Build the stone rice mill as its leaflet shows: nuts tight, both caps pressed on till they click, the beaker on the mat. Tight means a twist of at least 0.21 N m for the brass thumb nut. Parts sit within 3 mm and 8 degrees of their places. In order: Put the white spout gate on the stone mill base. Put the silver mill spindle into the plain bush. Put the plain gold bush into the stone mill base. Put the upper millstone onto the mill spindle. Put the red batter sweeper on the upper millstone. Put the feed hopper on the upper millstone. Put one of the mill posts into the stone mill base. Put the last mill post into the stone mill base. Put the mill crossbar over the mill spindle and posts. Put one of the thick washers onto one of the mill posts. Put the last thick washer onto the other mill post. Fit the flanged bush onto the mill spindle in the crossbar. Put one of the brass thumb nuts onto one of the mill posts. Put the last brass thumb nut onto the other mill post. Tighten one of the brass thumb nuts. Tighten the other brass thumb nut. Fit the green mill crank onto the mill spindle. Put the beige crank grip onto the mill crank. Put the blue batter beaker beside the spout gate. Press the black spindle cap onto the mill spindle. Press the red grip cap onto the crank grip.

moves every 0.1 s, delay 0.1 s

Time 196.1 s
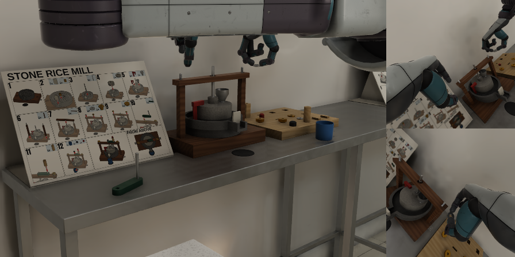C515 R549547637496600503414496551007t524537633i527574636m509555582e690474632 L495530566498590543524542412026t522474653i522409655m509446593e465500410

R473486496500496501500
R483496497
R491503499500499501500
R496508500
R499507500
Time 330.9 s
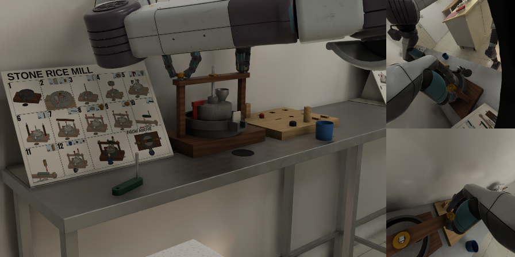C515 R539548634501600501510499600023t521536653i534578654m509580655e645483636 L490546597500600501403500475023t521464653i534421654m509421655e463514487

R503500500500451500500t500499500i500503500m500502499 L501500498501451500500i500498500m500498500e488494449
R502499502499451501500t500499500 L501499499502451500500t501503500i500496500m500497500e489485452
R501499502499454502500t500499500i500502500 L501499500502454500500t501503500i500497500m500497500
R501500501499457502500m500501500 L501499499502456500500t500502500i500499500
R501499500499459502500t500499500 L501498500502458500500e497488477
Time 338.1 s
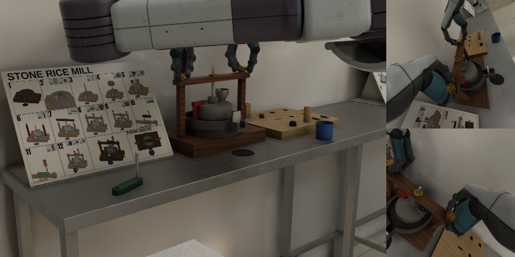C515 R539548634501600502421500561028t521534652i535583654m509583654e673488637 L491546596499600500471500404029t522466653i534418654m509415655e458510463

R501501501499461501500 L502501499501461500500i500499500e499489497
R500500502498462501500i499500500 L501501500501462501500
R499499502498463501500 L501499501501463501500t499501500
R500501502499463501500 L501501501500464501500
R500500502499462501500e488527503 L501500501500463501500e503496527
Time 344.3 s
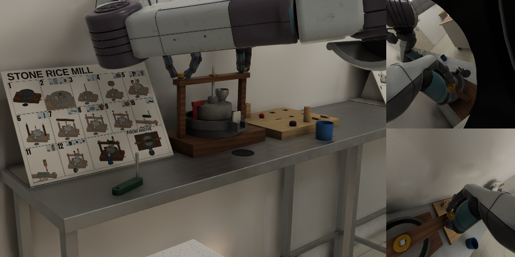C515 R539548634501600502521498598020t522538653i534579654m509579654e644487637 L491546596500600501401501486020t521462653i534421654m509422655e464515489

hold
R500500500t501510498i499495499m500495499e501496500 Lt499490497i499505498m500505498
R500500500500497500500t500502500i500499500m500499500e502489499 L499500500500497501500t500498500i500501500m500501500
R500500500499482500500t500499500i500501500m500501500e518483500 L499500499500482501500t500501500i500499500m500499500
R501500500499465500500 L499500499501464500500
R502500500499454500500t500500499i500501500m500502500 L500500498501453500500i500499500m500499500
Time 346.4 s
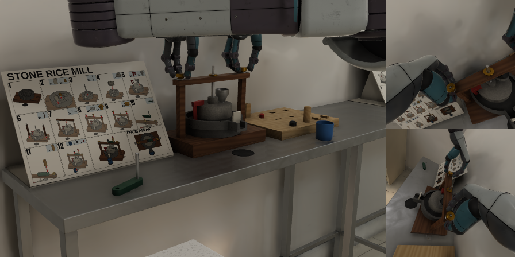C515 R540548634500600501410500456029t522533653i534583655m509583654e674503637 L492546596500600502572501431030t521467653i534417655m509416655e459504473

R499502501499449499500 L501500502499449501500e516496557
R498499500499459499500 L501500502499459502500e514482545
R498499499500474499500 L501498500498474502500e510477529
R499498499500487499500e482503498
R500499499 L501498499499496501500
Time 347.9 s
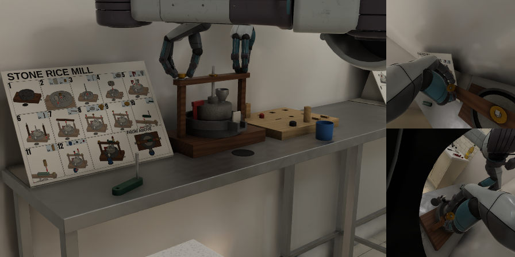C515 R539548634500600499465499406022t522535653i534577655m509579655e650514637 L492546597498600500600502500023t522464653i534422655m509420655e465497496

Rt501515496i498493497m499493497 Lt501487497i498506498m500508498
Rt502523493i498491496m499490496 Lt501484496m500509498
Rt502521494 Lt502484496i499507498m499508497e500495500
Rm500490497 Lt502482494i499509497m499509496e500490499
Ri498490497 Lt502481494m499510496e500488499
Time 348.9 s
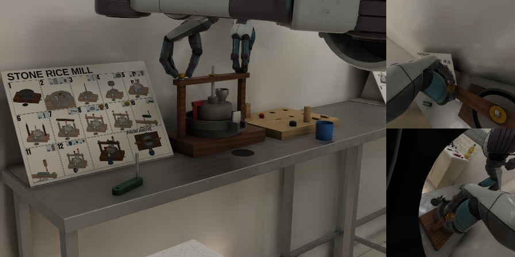C515 R539548634500600499465499406019t522537653i533576654m509578654e650514637 L492546597498600500600502500019t522462653i533423654m509422654e465492496

R501500500500518500500 L500500499500518500500
R501500500500521500500t502521494i498490497 L500500499500521500500
R501501500500521500500m500489496e523498500 L500500499500521500500t501479494i499511497m499511496e492498478
R500501500500521500500t503524492i498489496m500488495 L500501499501521500500t501477492i498513496m499512495
R500501500500521501500t503527491i498488496m499486495 L500500499501521500500t501474491i498514495m499513495
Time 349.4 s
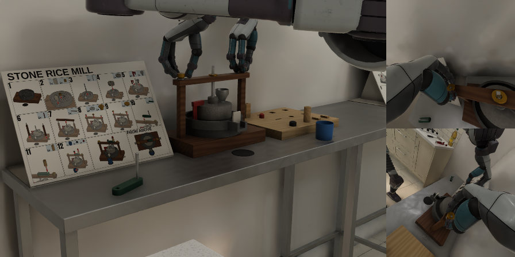C515 R539548634500600500438500421019t521537653i533575654m509578654e659514637 L492546597498600500595502469018t523462653i534423655m508423654e463491488

R501501500500521501500t504528490i498487495m499486494 L499501499500521499500t501473490i498515495m500514494
R501501501500521501500 L500500500500521499500e494501477
R501501501500521500500e521495499 L499500499500521499500i498514495
R500501501500521500500 L499500499501521499500
R500501500500521500500 L499500499501520499500
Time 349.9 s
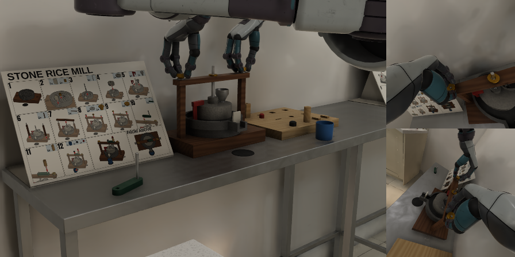C515 R539548634500600500414500448018t521538653i534575654m509579654e669513637 L492546596498600500578502437017t523461653i535424654m509423654e460491477

R501501500500521501500 L500501499501520499500
R501501501501521501500 L500500500500521500500e497501481
R501501501501522500500 L500500500500521500500
R501501501500522500500 L499500500500521499500
R501501501500521500500e510493499 L499501499500521499500
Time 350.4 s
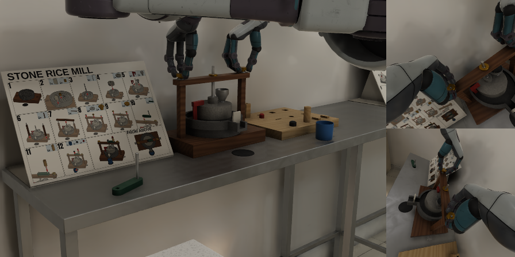C515 R539548634500600500402500483018t521538653i534575654m509579654e676510636 L492546596498600501551502414017t523461652i535424654m509423654e458492468

R501501501500521500500 L499501499500521499500
R501501501501521500500 L499500500501521499500
R501501502501522500500 L499501500501521499500e499502488
R501501502501522500500 L499501500500521499500
R501501502500521500500 L499500500500521499500
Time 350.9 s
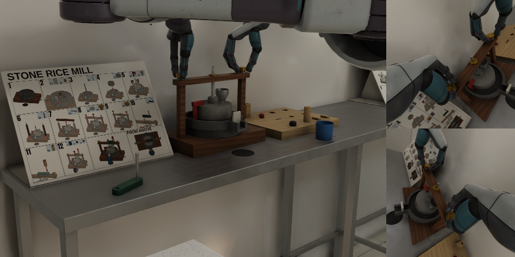C515 R539548633499600500402499518018t520538652i534575654m509579654e679508636 L491546596498600502517502402017t523461652i535424654m509423654e457494461

R501501502500521500500e497496501 L500500500500521499500t499473490
R501501502500522500500 L500500500500521500500
R502501502501522499500 L500501500499521500500
R502501502501522499500 L500501501499521499500e500503503
R502501503501522499500t508527490i498488496m499483493 L500501501499521499500
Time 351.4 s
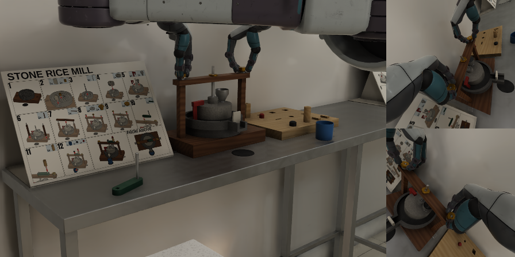C515 R539548633499600500414499551018t518539652i534575654m509580654e677507637 L491546596498600502481502402017t523461652i535424654m509423654e457496459

R502501503500522499500 L500501501500521499500
R502501503500519499500 L500501500500519500500
R501501503501514499500 L500501500500514500500
R501501503501511499500 L500501500499510500500
R502501503500509499500t511526491i496488496e493496501 L501501500499508500500
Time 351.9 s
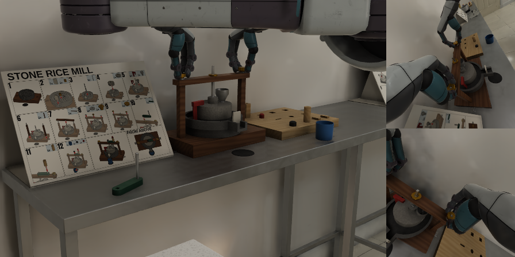C515 R539548633499600501432499573017t518540652i535574654m510579654e671507637 L491546596499600503454502411017t523461652i535424654m509423654e457498462

R502501503500508499500 L501501500499507500500
R502501503500508499500 L501501500500507500500
R502501503501508499500 L501501500500507500500
R502501503501508499500 L500501501500508500500t498474490
R502501503500508499500t512527490 L500501501499508500500e501500507
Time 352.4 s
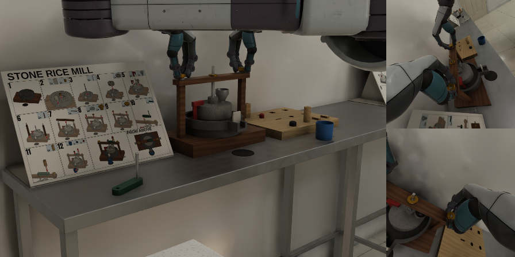C515 R539548633500600501442499582017t518539652i535575654m510578654e668506638 L491546596499600503443502418017t523461652i535424654m509423654e457500464

R502501503500509499500 L501501500499508500500
R502501503500509499500 L501501500499507500500
R502501503501508499500 L501501500500507500500
R502500503500508499500 L501501500500508500500
R502500503500509499500 L501501500500508500500t496474490
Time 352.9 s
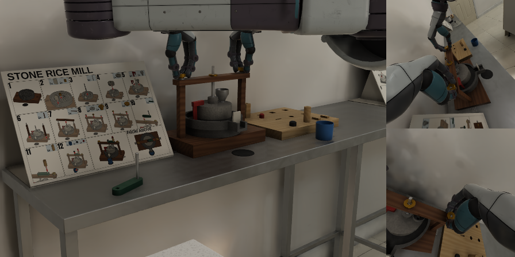C515 R539548633500600501452499588017t519539652i535575654m510578654e665506638 L491546596500600502434502425017t524461652i535423654m509423654e458501467

R502501503500509500500t513527490i497487495 L501501501499508500500
R501500501500500500500 L501500501500500500500
R501500501
L501500500
hold
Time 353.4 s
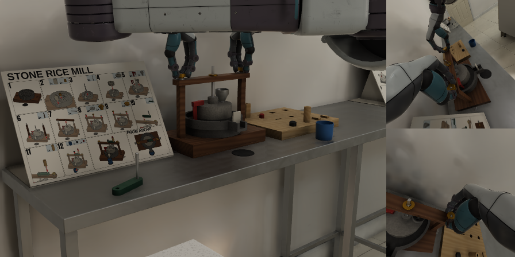C515 R539548633500600501455499589017t520539652i535575654m510578654e664507638 L491546596500600503431502427017t523461652i535424654m508424654e458502468

hold
L501500500500502500500
L501500500499509500500
L500501500499516500500
L500501501499521500500t495474491
Rt512528490 L500501501500522500500e504503522
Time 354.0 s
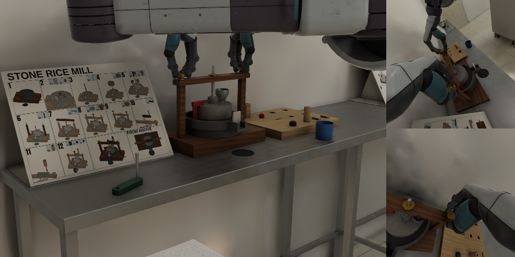C515 R539548633500600501455499589017t521539652i535574654m510578654e664507638 L491546596500600502424501435017t524461652i535424654m508424654e458503470

L500500500499522500500
L500500500499521501500
L501500500499516501500
R500500500500500500500 L500500500500498500500t493473490m500512495
hold
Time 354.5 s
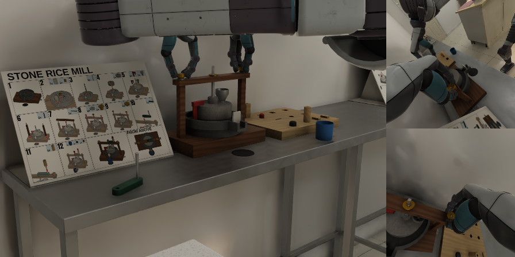C515 R539548633500600501455499589017t522539652i535574654m510578654e664507638 L491546597500600502407500463017t525462653i535423654m508425653e460504480

hold
hold
hold
Rt510524491i497489496m498487494 L500499500t496477492i497512496m500510496
R500499500t504510498i498495499m499494498 Lt497490497i499505498m500504498
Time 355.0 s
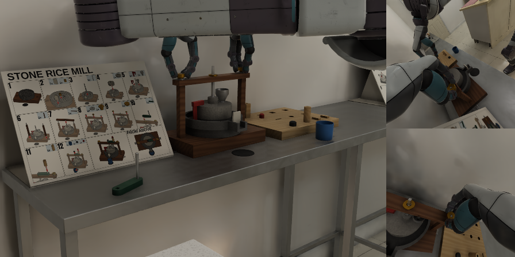C515 R539548633500600501454499589017t522539652i535574654m509578654e664507638 L491546597500600502410501456017t523462653i535424654m508425654e460504477

R501498500t500499500i500501500m501500500 L501498500t500501500i501500500m500500499
Rm501501500 Li501500500m500499500
Ri500501500m501501500 L500498500t499501500i500499500
R500499500t501500500i500501500m500501500 Lt499500500m500499500
Rt501499500i500502500m500502500 Lt499502500i499498500m500498500
R500499500t501495500i500507500m500506500 Lt499506500i499494500m500493500
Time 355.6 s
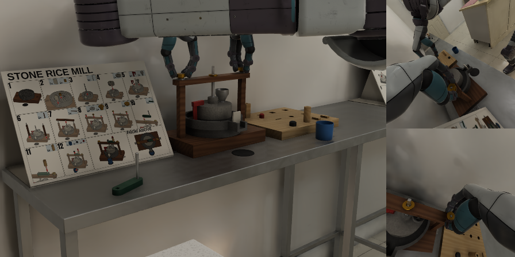C515 R539548633500600501455499589022t521536653i535577654m510580655e664507638 L491546597500600502410501457022t524464653i535421655m508422654e460504478

Rt500490500i500512500m500509500 Lt498510500i499490500m501488500
Rt500492500i498511500m500507500 Lt498507500i499492500m501489500
Rt499496500i498506500m500503500 Li500496500m501495500
Ri499501500 Lt499500500
R501496500500499500500i500499500 L500496500500499500500
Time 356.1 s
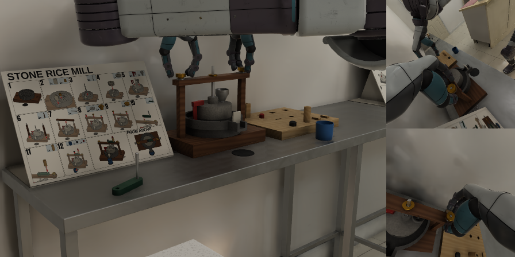C515 R539548633500600501455499589041t522527653i534589654m510589655e664506638 L491546597500600502410501457041t522473653i534411655m509410654e460504478

R502486500500497500500 L501487499500498500500
R505480502500495500500 L502482495500496500500e498489493
R511483504500492500500 L503487489500495500500
R518490506500489500500 L505497483500492500500
R523493508500485500500 L506503478500488500500
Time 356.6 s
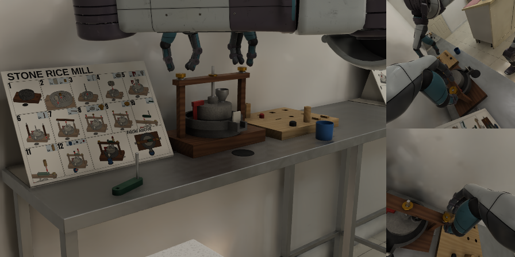C515 R540542634500600501449499586040t521528653i534588654m510588655e667504638 L491541595500600502412501453041t521472653i534412655m509411654e459501475

R526493510500482500500e543496494 L508505474501484499500
R529493510500480500500e547495492 L508506469501481499500
R530493510499479501500e547496490 L507507466501479499500
R530494510499479501500 L505508465500479500500
R529493511499479500500 L501510467500479499500e501496449
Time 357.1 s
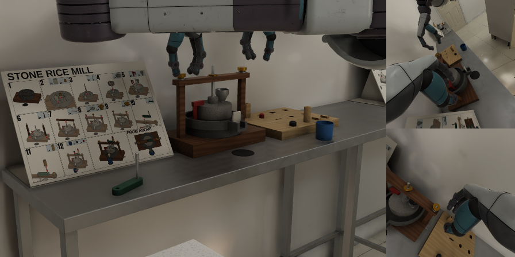C515 R553539638500600501425499566040t521528653i534588654m510588655e688503635 L495543581500600503428501430041t521472653i534412655m509411654e457501454

R529493511500480500500 L497510469501479499500
R528494511499480500500 L493513470501479499500
R526494510499481500500 L489513471500480500500
R523495509499483500500e524496490 L486515471500480500500
R520496507499486500500 L484516472500479500500
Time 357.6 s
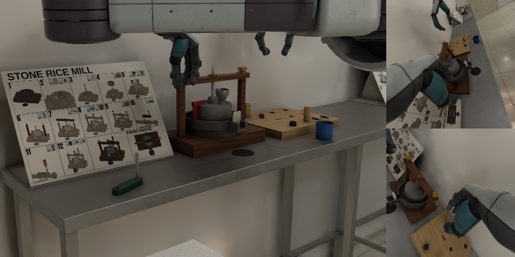C515 R567535644500600501407499536040t521528653i534588654m510588655e705502629 L493549566499600503458502409041t521472653i534412655m509411654e459500431

R516497506499489500500 L483516472500479500500
R510498504500492500500 L482516472500479500500
R506499503500495500500 L482516472501479500500
L482516472501479500500
R501500500 L482516472500479500500
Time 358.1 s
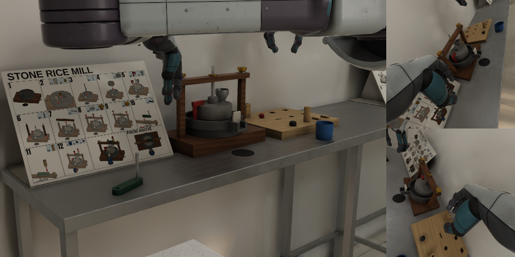C515 R574534646499600501402499519040t521528653i534588654m510588655e712502626 L484557552499600503494503400041t521472653i534412655m509411654e464501411

L483515472500479500500
L483516473500479501500
L483515473500479501500
L483516472500479500500
L482515472500479500500
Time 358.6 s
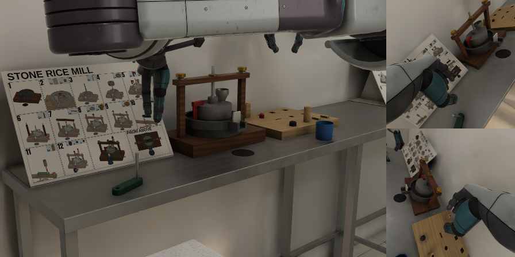C515 R575534646499600501402499519040t521528653i534588654m510588655e712502626 L476565538498600503530504405041t521472653i534412655m509411654e471502397

L482516472500479501500
L483516473500480501500
L483516473500480500500
L483515473500480500500
L484514475500481500500
